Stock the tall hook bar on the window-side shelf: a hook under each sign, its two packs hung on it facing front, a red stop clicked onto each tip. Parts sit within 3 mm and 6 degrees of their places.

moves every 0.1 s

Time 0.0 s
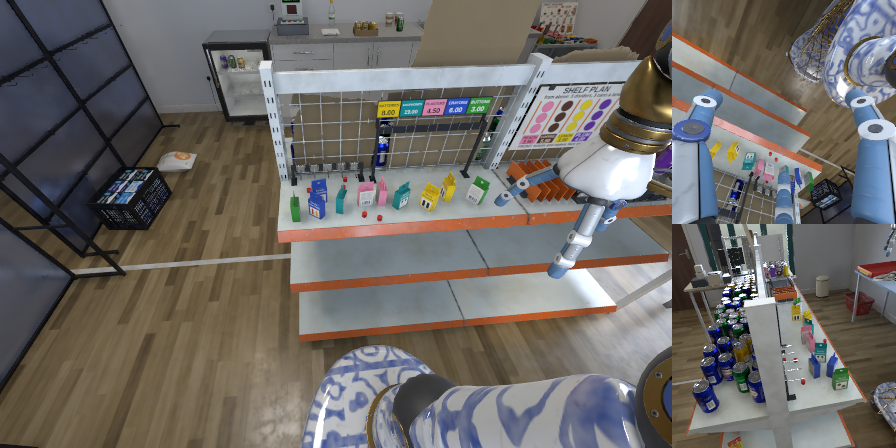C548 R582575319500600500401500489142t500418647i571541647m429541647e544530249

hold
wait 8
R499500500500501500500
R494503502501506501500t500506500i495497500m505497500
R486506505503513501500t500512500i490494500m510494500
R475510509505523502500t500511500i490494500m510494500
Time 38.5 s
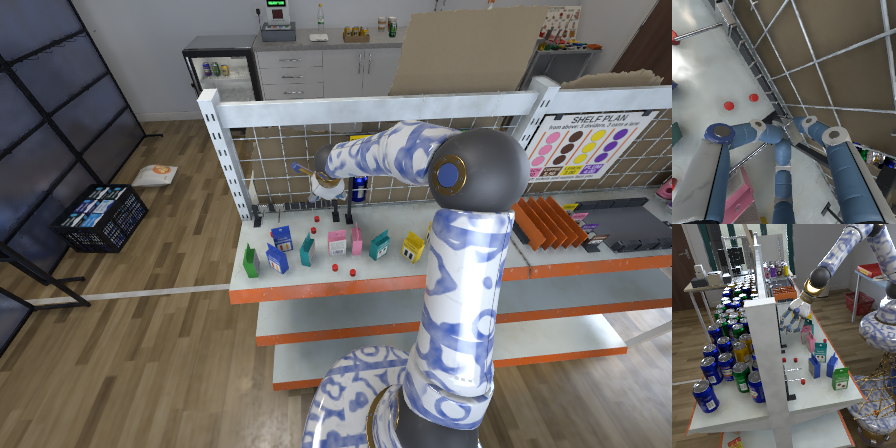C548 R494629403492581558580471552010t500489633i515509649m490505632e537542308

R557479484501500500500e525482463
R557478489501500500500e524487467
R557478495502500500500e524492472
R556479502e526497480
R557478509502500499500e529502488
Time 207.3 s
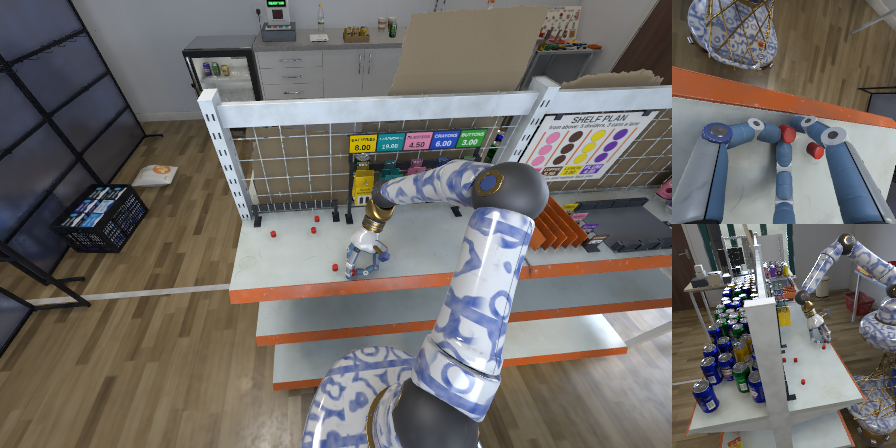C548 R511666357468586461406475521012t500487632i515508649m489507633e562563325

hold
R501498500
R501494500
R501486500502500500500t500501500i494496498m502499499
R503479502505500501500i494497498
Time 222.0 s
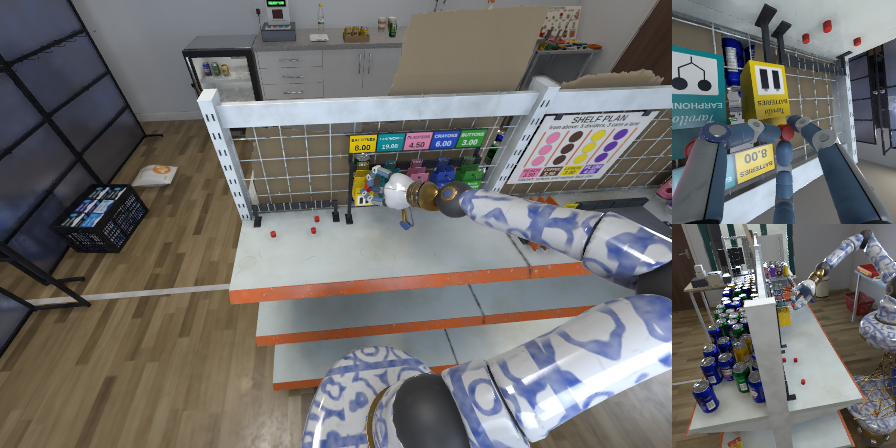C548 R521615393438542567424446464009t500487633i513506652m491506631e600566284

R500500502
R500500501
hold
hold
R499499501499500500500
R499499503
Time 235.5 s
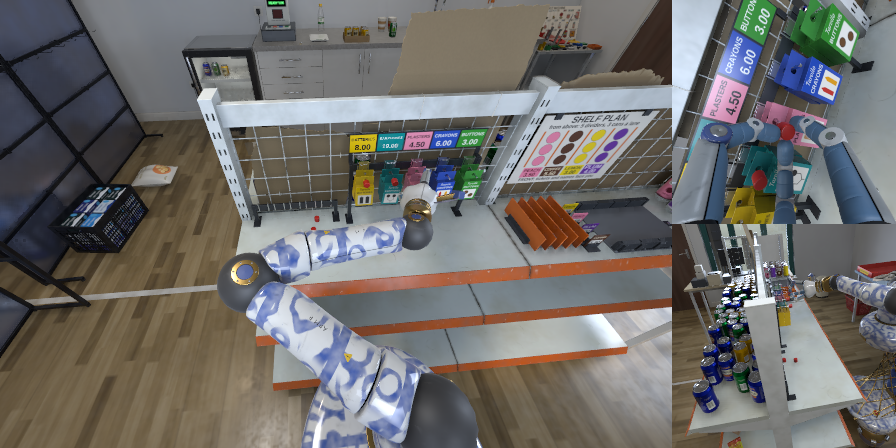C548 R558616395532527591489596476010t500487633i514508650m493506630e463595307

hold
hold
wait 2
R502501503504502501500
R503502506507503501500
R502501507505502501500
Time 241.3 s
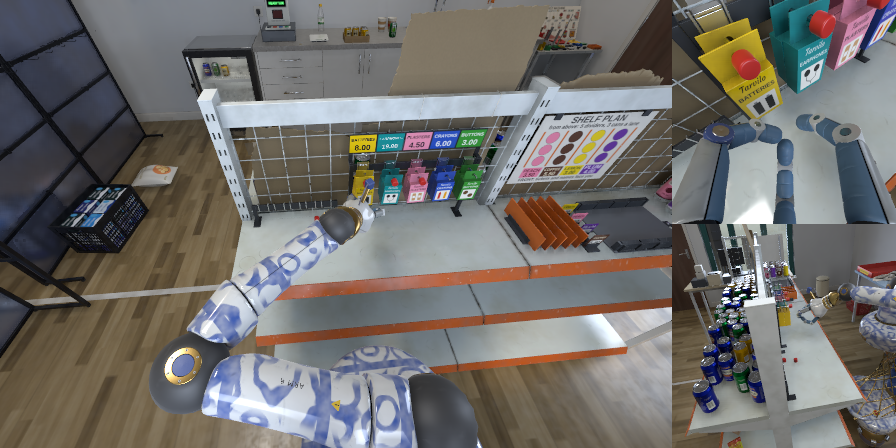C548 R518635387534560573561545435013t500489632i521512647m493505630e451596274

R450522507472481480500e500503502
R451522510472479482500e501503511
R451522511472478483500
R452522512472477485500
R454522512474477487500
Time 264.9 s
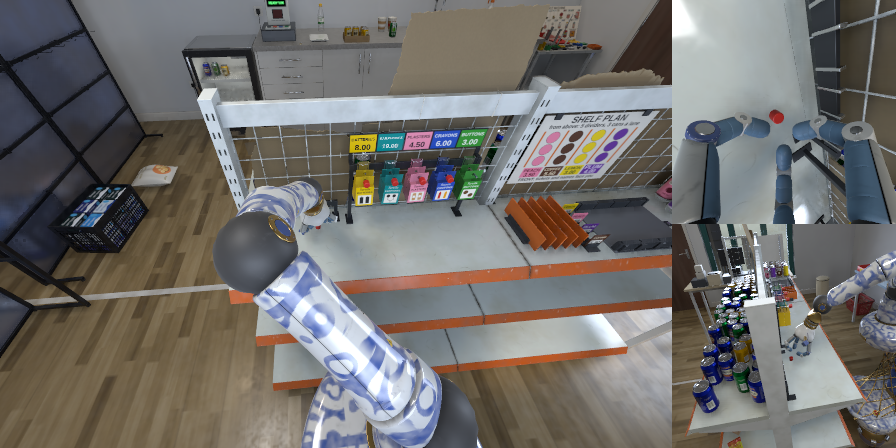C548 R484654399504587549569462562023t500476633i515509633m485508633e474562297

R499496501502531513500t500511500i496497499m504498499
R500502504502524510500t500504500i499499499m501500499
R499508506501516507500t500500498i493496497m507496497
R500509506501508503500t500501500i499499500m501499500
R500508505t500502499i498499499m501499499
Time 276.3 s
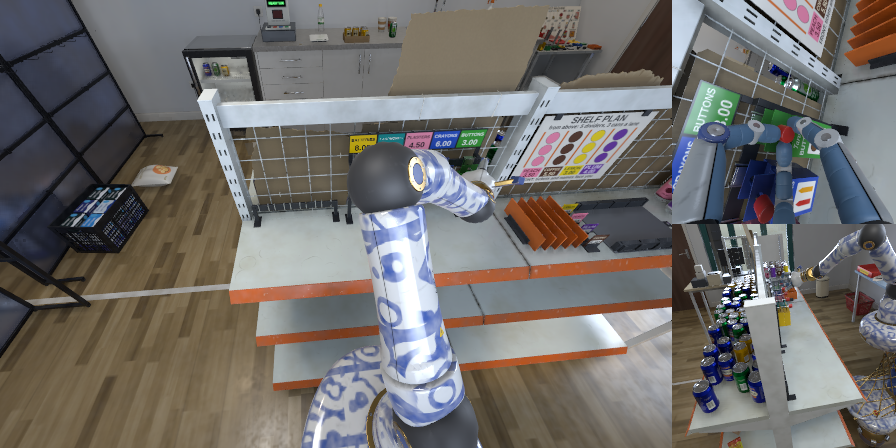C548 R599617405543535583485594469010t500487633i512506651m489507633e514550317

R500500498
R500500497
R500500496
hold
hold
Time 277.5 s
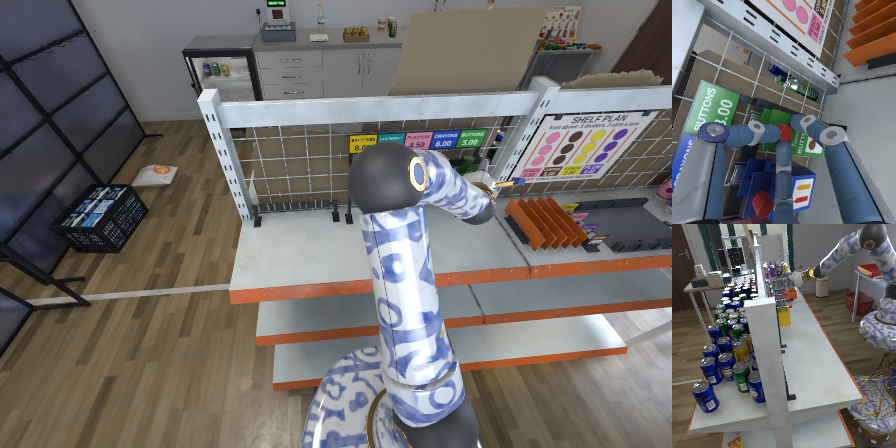C548 R599617403543535583485594469013t500487633i517508650m489506633e514550316

Ri503502501
Ri501500501
hold
Ri499499500
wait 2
R500500498t500488499i501502483m488507499
R500499494t500479498i507506481m483510499
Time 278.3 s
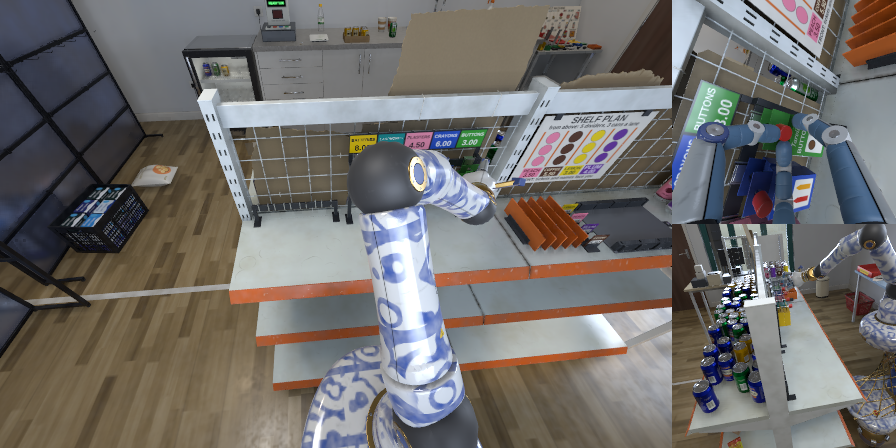C548 R599617403543535583485594469017t500485633i517508648m487507633e514550316

R499498487t500478502i515510491m482511504
R500498479t500485508i517510504m485509510
R505496472t500492509
R511494467
R520493467t500500502e514488487
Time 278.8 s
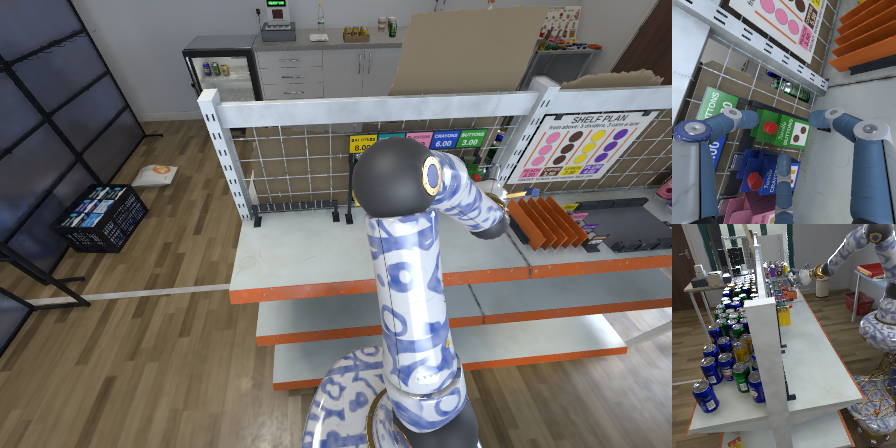C548 R601615390543535583485594469063t500460641i534519642m466520642e516544309

R529492472t500499501
R538492482499500500500t500501500
R546491489
R549491495t500500499
R551491497t500499500
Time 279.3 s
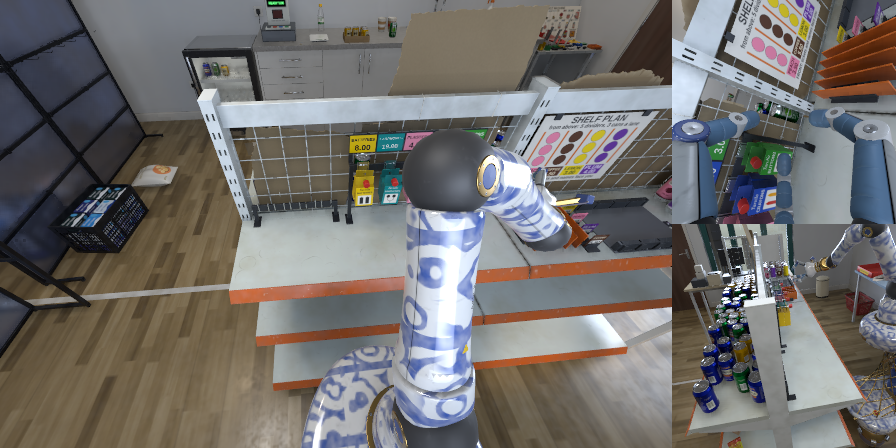C548 R623611381543535583485594468063t500461642i534520642m466520642e531543310

R551491497e532513517
R551491497e532516517
R551491498e534517514
R551491498e536517511
R549491498e535518509
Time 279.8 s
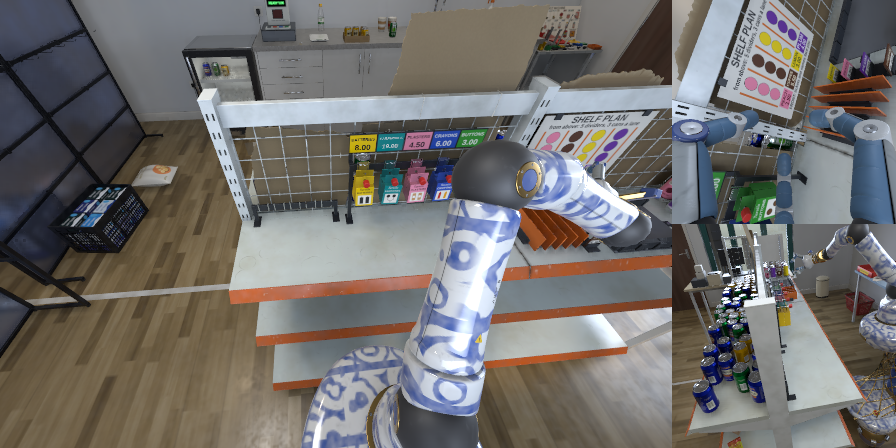C548 R652606380543536583484593468063t500460642i534520642m466520642e551551317

R545492498e533518507
R534494499
R520496500
R509497500
hold
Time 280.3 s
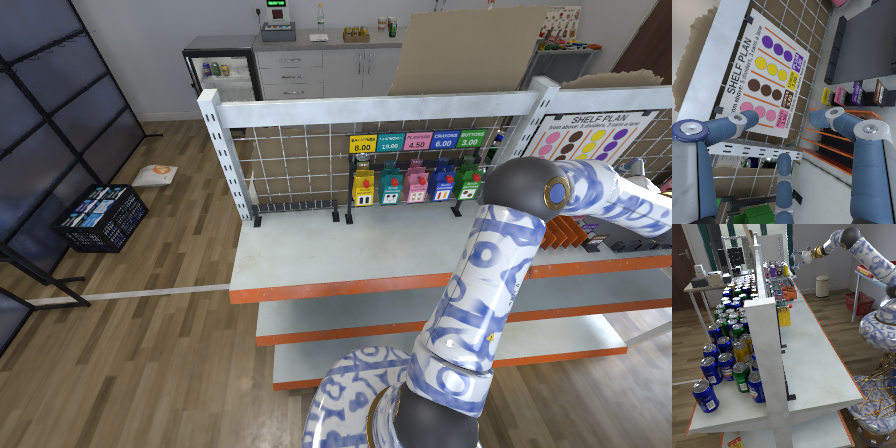C548 R667603379543535583484593468063t500460642i534520642m466520642e563557319

hold
R499500501
hold
hold
R491500501t500504496i496498493m505497493
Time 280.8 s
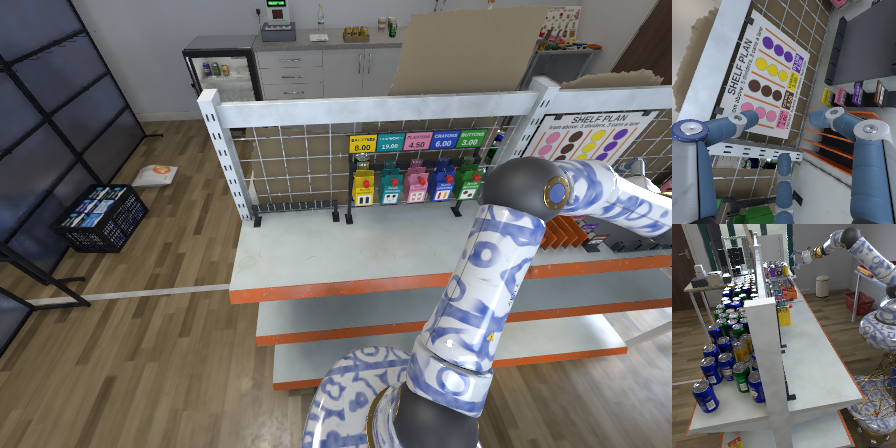C548 R667603379544535583485594468063t500460642i534519642m466520642e562557319

R479501502t500511491i491495490m509494490
R463502503501499499500t500511492i490495492m510494492
R449504504502498500500i490495496m509495496e465482493
R441505505502497500500t500503498i491495499m509495499e460481490
R439505506502497500500t500502499i489494500m511494500e461480485
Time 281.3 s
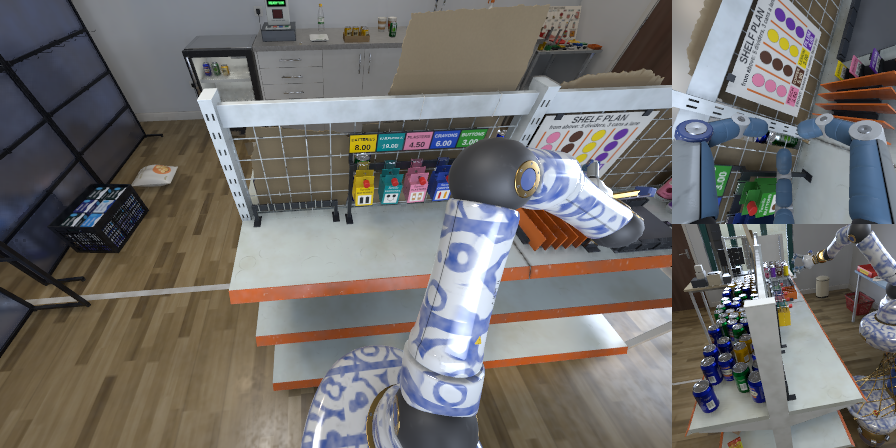C548 R642605381542532585487595471033t500473633i520512633m480511633e547549316

R438505505t500504500i490494500m510494500e463480481
R438506505501497501500t500506500i496497500m505497500e464482478
R437506506502497501500t500509500i496497500m504498500e468485477
R438505506502497501500t500512500m502499500e469487476
R438505506501497500500t500502498i495497497m505497497
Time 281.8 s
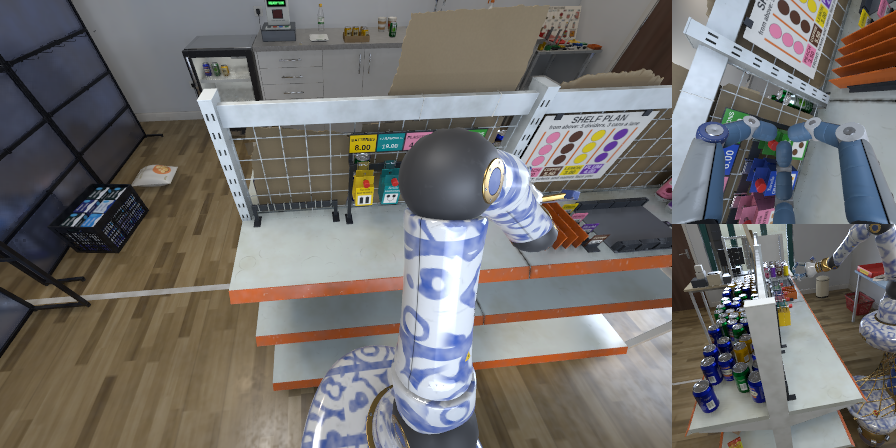C548 R608608384538529588487596474012t500485633i511506633m489507633e527539304

R438505506501497500500t500500499i499499500m501499500
R438505506502497500500t500503500
R438506506502498500500t500506499i495497497m505497497e460502486
R438506506502498501500t500501501i500501500m499501500e440516495
R440506507502497500500t500501500i499500499m501500499e420535503
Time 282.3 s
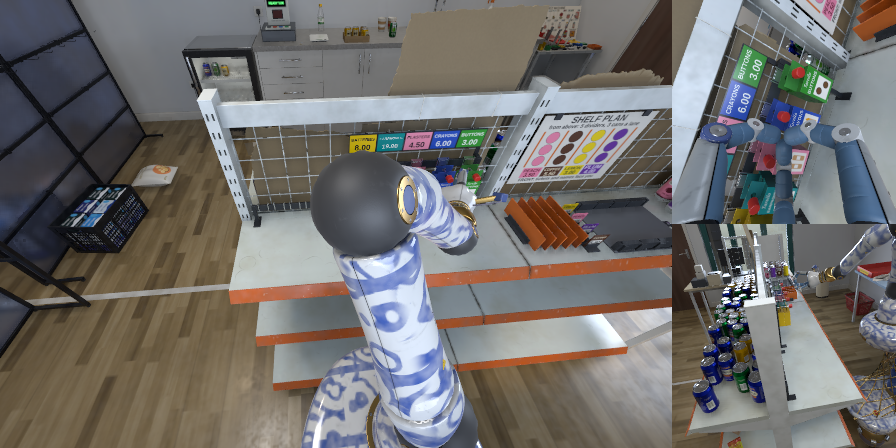C548 R573611387534527590488596476006t500487632i508505631m492505631e505540295

R450508508t500500501i503502502m497502502e418551508
R463511509502498500500e432557511
R480511509e456547513
R493510507e478532512
R499507504e491516508
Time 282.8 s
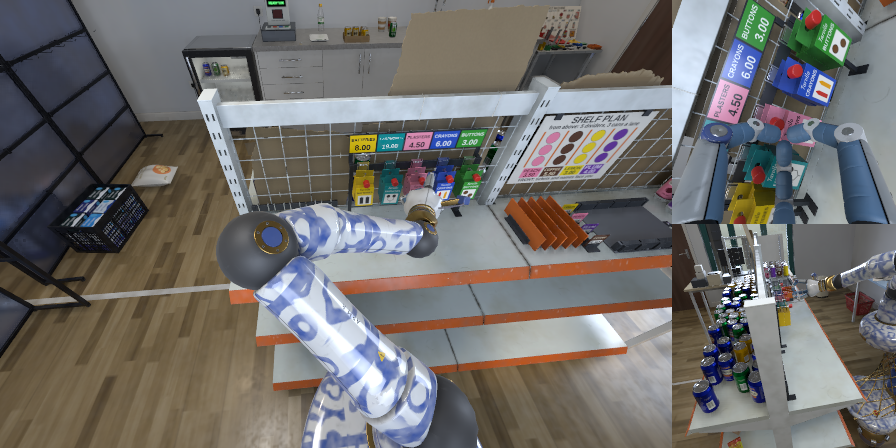C548 R560616391532525591488597477009t500487632i511506633m490506633e475564300

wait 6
Ri501501503
hold
Ri501501503
Ri502501503
Ri502501503
Ri502501503
Ri502501503
Ri502501503
Ri503501503
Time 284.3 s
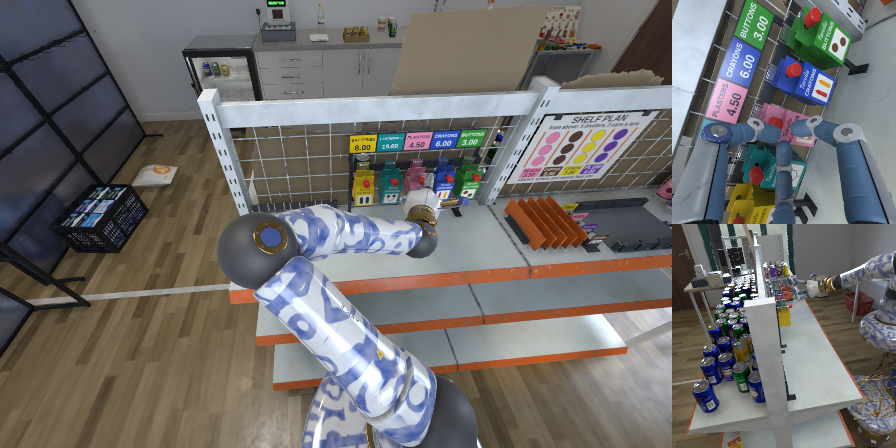C548 R560617391532525591488597477013t500487632i516509642m489506633e474565301

Ri503501503
Ri503502503
Ri503502503
Ri503502503
R500500504
R500500510
R499500515e500507507
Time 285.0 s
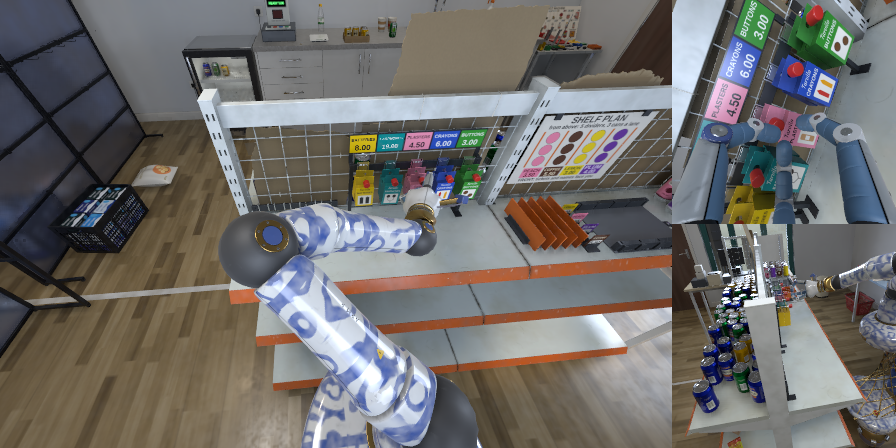C548 R560617393532525591488597477017t500487632i521512646m489506633e475566302

R498500518e499508508
R498499516e500505507
R500500511e501504506
R501500507e499506504
R500500504e497507503
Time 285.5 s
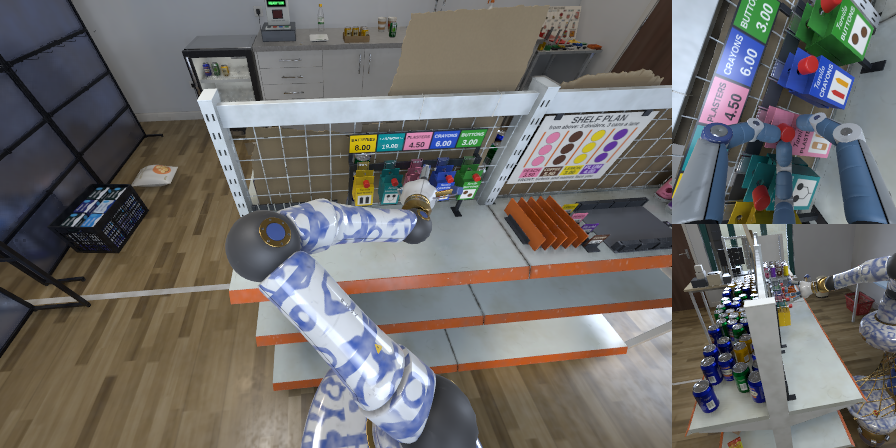C548 R559617401532525591488597477017t500487633i521512646m489506633e474569305

Re498505502
hold
hold
hold
hold
hold
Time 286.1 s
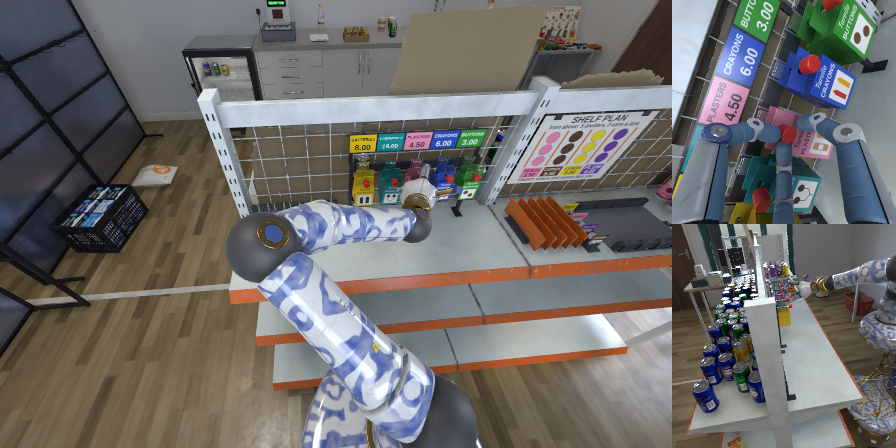C548 R559617401532525591488597477017t500487633i521512646m489506633e474570306

hold
Ri494497501
hold
Ri494497501
Rt500501500i494496500
Ri493496499
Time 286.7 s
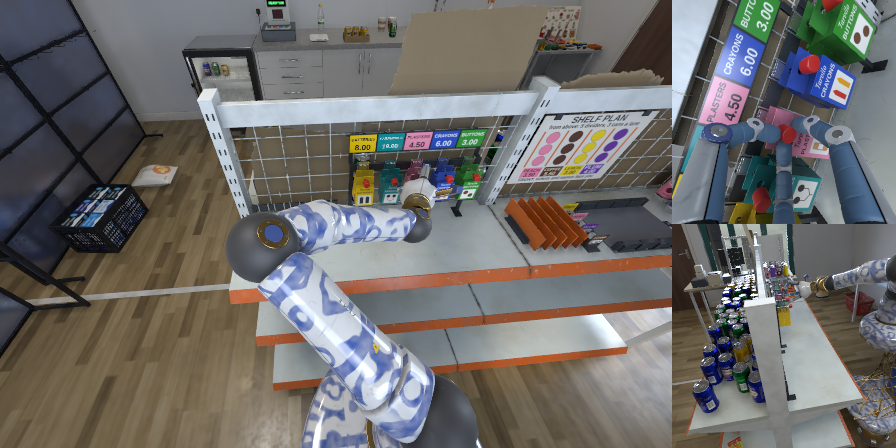C548 R559617401532525591488597477012t500487633i515509648m489506633e474570306

Ri492495498
Ri492495498
Ri492494497
hold
R500500501
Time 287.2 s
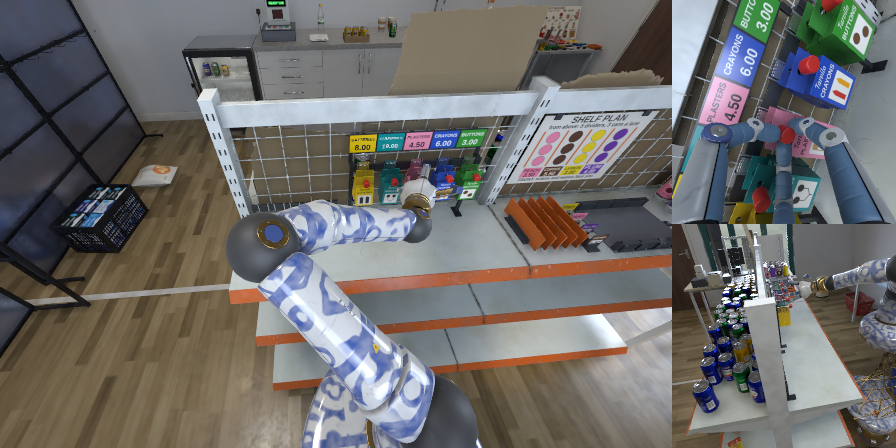C548 R559617401532525591488597477011t500487633i512508649m489506633e474570306

hold
hold
hold
hold
R500500501e498504501
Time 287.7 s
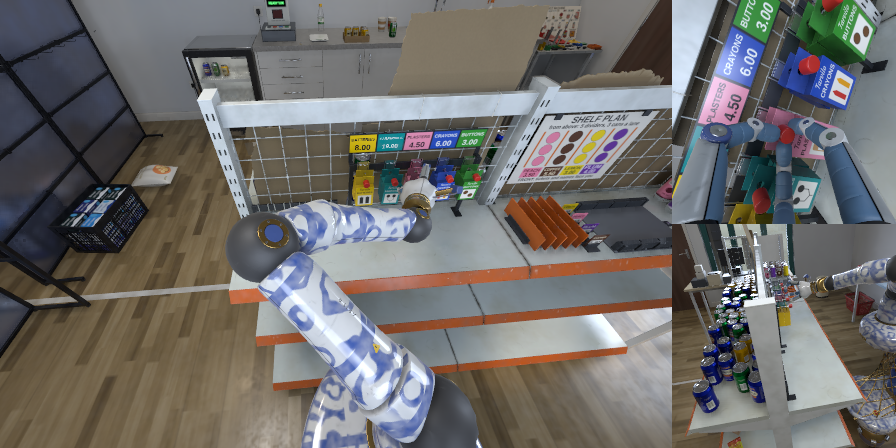C548 R559617401532525591488597477011t500486633i512507649m489506633e474570306

R500500502e496507502
R499500503e496508503
R499500504e496508503
R499500504e498506502
R499500504e499503501
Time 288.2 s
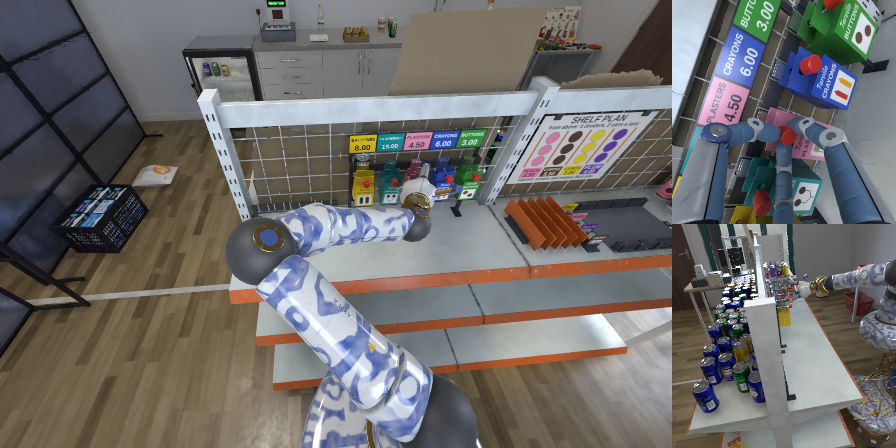C548 R559617402533525591488597477011t500487633i512507648m489507633e472574307

R499500502e500501500
R500500499
R500500497
R500500496
hold
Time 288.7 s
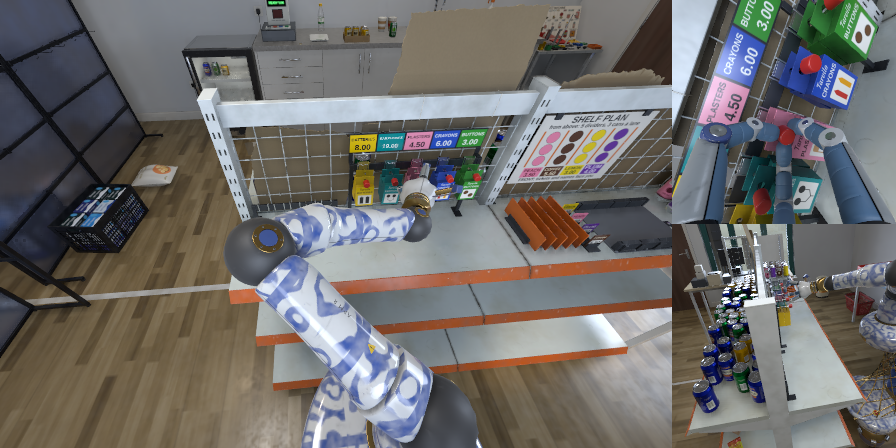C548 R559617401532525591488597477011t500486634i511507648m489507633e472574306

hold
hold
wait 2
Ri506503500
hold
Ri506503500
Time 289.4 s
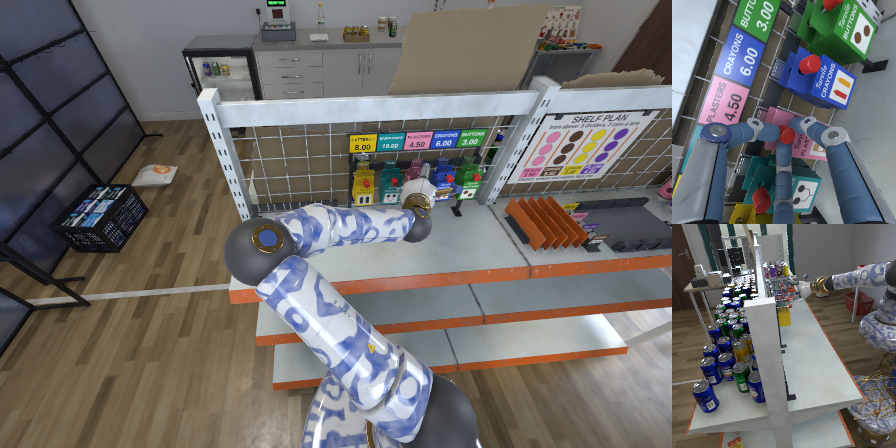C548 R559617401532525591488597477013t500486634i515508648m489507633e472574306

Ri506504499
Ri504503500
Ri502501501
hold
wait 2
R500500498t500485501i504502487m489506500
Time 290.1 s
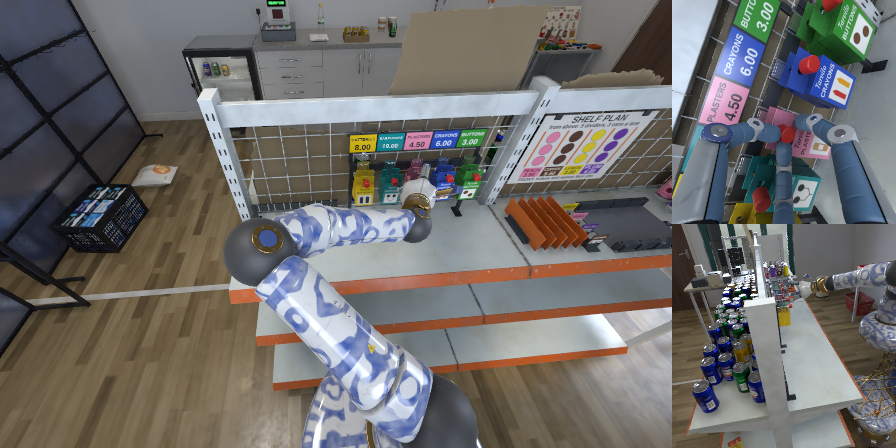C548 R559617401532525591488597477017t500486633i520511649m489507633e472574306

R499499495t500477499i508505484m484509500
R499498488t500477503i513507492m481511505
R500498481t500486508i514508504m484509509
R503498473i509505506
R509498468e499493492
